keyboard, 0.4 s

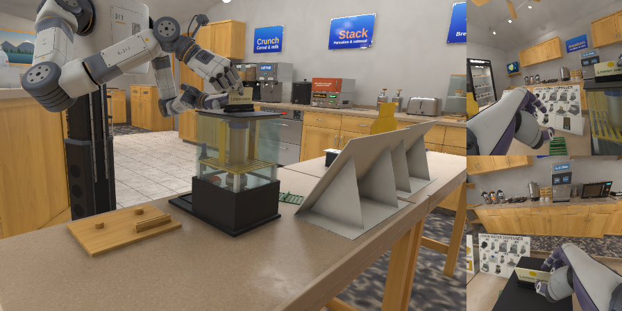R 6 22 857, 53 74 41, 63 -1 -78, 11, tips 15 28 124, 15 66 125, 6 43 74, -10 40 66, -22 40 59. L 1 122 1127, 45 64 -62, -81 59 2, 19, tips 15 -23 124, 15 -71 125, 6 -43 74, -10 -40 66, -21 -39 60. Camera 1174, 1 23 97, 100 -4 0

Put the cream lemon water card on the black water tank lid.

R> middle 0 0 1 little 1 -1 1 L> z77 thumb -1 54 -14 index 2 -55 -17 middle -3 -74 38 ring -5 -61 47 little -7 -40 42
